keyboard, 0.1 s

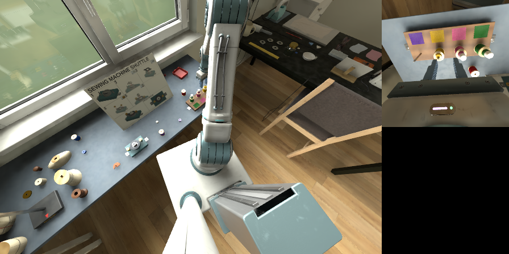R 87 657 631, 0 100 1, -74 1 -67, 38. Base. Camera 763, 0 90 43, 100 0 0

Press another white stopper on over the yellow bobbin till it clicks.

> a19 r1 s12
